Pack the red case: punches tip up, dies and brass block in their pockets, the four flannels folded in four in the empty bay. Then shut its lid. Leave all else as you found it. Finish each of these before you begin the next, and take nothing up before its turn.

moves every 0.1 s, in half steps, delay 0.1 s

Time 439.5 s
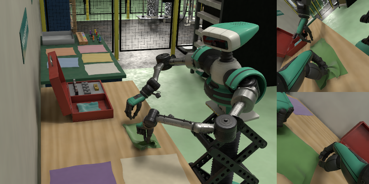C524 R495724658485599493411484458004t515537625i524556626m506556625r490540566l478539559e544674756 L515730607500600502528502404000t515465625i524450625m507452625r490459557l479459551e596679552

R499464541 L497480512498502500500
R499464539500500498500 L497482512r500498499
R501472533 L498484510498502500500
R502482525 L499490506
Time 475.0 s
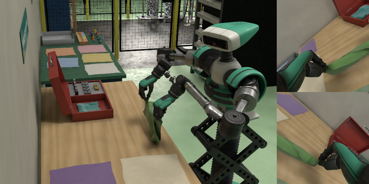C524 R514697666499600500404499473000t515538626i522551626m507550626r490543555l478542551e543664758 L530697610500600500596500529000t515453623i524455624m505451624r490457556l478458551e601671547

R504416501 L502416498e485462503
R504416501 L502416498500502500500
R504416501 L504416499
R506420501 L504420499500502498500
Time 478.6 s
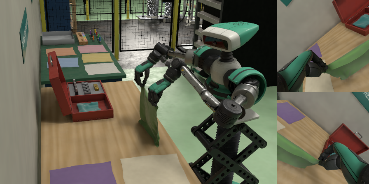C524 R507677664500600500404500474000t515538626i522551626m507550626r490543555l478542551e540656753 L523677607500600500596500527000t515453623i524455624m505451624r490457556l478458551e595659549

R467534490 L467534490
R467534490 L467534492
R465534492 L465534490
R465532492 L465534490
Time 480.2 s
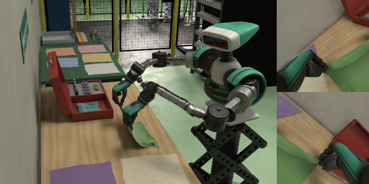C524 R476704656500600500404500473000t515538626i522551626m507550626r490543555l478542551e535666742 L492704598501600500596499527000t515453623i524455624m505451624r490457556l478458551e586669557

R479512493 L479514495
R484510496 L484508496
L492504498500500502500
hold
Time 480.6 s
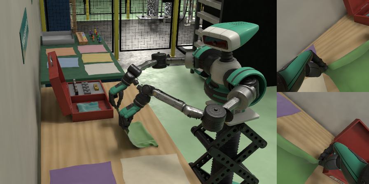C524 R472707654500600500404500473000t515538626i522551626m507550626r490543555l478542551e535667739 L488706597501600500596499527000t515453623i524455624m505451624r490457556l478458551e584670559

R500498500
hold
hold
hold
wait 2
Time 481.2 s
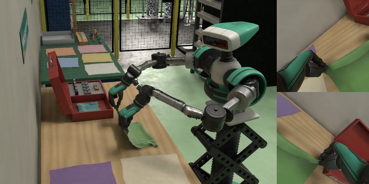C524 R472707654499600499404499474000t515538626i522551626m507550626r490543555l478542551e535667739 L488707597500600500596500527000t515453623i524455624m505451624r490457556l478458551e584670560

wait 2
R509500504 L512500503
R519502506500500498500 L523500507
R532506511 L537504510502500500500e519498482
R538512513502500498500 L544508512
R540520515502498500500 L548516515
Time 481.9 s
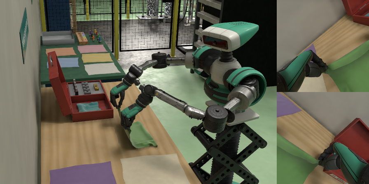C524 R476707655500600499404500474000t515538626i522551626m507550626r490543555l478542551e535667741 L492707598500600500596500527000t515453623i524455624m505451624r490457556l478458551e586670557

R538524513 L546522515500498500500
R538528515500496500500 L544528514500496498500
R538528515 L542528514500496498500
R536528514500496498500 L542530514500496498500
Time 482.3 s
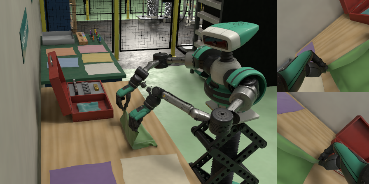C524 R483712659500600500404500472000t515538626i522551626m507550626r490543555l478542551e538669747 L501711601499600500596501528000t515453623i524455624m505451624r490457556l478458551e591672554

R536528512 L542530514
R534530512 L540530513500498500500
R534530512500498500500 L540530513500498500500
R534532512 L540532513
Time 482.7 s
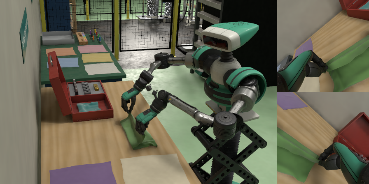C524 R491718661500600500404500471000t515538626i522551626m507550626r490543555l478542551e541671751 L509717604499600501595501530000t515453623i524455624m505451624r490457556l478458551e595675552

R534532512500498500500 L538534513500498498500e514508493
R533534510 L536536512e513508495
R528536511500498498500 L533536510e513510497
R521534507 L525536508e511512498
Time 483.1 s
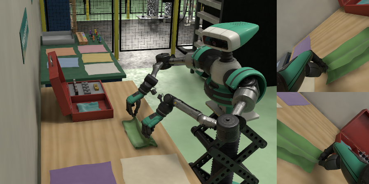C524 R497725664500600500405500469000t515538626i522551626m507550626r490543555l478542551e543673755 L517724607500600501595500531000t515453623i524455624m505451624r490457556l478458551e599677550

R513532505 L515534506
R508524502 L507528504
R504516501 L504518501500498500500
R504508501 L504510501
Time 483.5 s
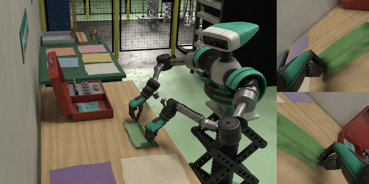C524 R500730665501600500405501469000t515538626i522551626m507550626r490543555l478542551e545675756 L520730608500600501595500531000t515453623i524455624m505451624r490457556l478458551e600680550

hold
hold
hold
R498500500
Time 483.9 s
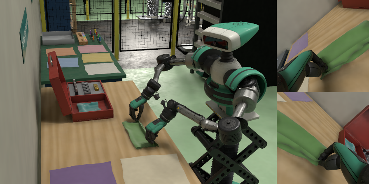C524 R501732665501600500405501469000t515538626i522551625m507550626r490543555l478542551e545676757 L521732608500600501595500532000t515453623i524455624m505451624r490457556l478458551e601680550

L500500500
hold
R498498500
hold
hold
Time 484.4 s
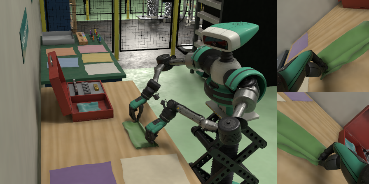C524 R501732665501600500405501469000t515538626i522551625m507550626r490543555l478542551e545676756 L521732608500600501595500532000t515453623i524455624m505451624r490457556l478458551e600680550

hold
R500500500500500502500t504532485i498487494m498487492r499500501l500500501 Lt504477488i495509495m500509494r500500501
Rt502514493i500499498m499500496r499500503l500500503 Lt502495496i499498499m500497498r500502503l500501501
Rt501493498i501515501m500514499r500499506l501498506 Lt501515501i501482502m501484501r500503506l501502506
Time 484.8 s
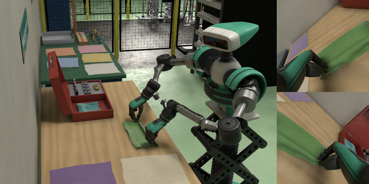C524 R501732665500600500405500469000t515538625i524551625m506550626r490543556l478542551e545676756 L521732608500600501595500532000t515453623i523453625m506450624r490457556l478458551e600680550

Rt500485499i499518500m500519500r500498505l501497507 Lt500524502i502481501m500484501r500502508l501502505
Rt500482500i499518500m500519501r500499504l501498505 Lt500525503i500480502m501483502
Rt500488501i500509500m500509501l501499503 Lt500514501i499490500r500500504l500500502
Rt500496500i500503500m500502500r500500502l500500502 Lm500496500r500500502l500500502
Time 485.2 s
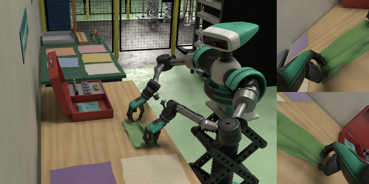C524 R501732665500600500405500469030t515525624i524569625m506570625r490541562l479539558e545676757 L521732608500600501595500532027t515474624i525432626m506432625r490460564l479461556e600680550

Rr500500502 Lt500501500m500499500
Rt500501500i500499500r500500502l500500501 Ll500500502
hold
Rr500499501
hold
Rr500499501
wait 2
R500496500 L500480500500508500500t500505500i500494500m500495500
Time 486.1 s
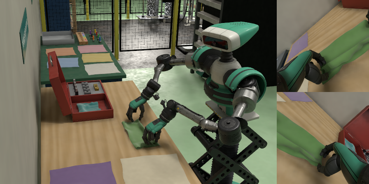C524 R501732665500600500405500469031t515524624i524570626m506570625r490540566l478539560e545676757 L521732608500600501595500532032t515477624i524431626m506430625r490460566l478461559e601680550

R500492500 L500462498498516502500t500510500i500489500m500489500
R502486500 L497456495498524502500t500510500i500489500
R502484500 L494464492500530500500m500493500
R500484500 L491474494500536500500
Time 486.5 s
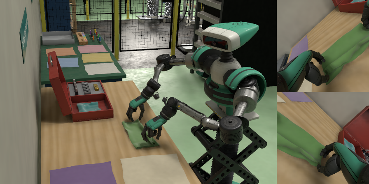C524 R501731665500600500405500469031t515524624i524570626m506570625r490540566l478539560e545675757 L521727608499600499597501523049t515485625i524421626m506421625r490460566l478461559e602678549

R500484500 L493484494500538500500
R502484502 L493488494502538500500
R502482502 L493488494502536500500
R500482502 L493490494500536500500e510482490
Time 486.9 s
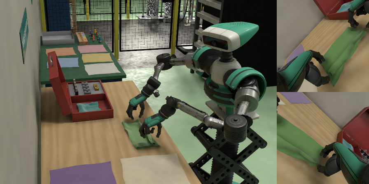C524 R501728665500600500405500469031t515524624i524570626m506570625r490540566l478539560e545674757 L519723607500600500600500497054t515487624i524419626m507419625r490460566l478461559e605675546

R499482504e499486504 L493490496500536500500
R499484506 L491492494500536500500
R498484508 L491492494502538500500
R498486508 L493494494502538502500
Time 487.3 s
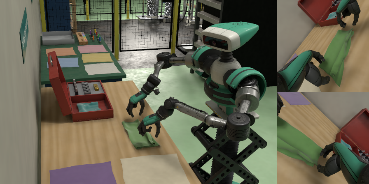C524 R501724666500600500405500469031t515524624i524570626m506570625r490540566l478539560e545672758 L518721606500600500596500472054t515487624i524419626m507419625r490460566l478461559e607672545

R496486507500498500500 L493494496502536502500
R496486509 L492496498500536500500
R496486509 L490496498500536500500
R498486510500498500500 L490498498500538500500
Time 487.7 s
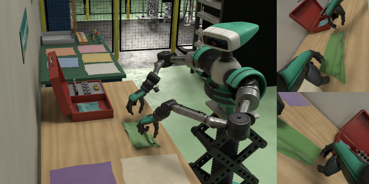C524 R500721667500600500405500468031t515524624i524570626m506570625r490540566l478539560e545671759 L516720605500600500585501448054t515487624i524419626m507419625r490460566l478461559e606671545

R498486510 L492500498500538500500
R497486512 L492502500500538500500
R496486509 L492502498500536502500
R496488509500498500500 L492502500500536502500
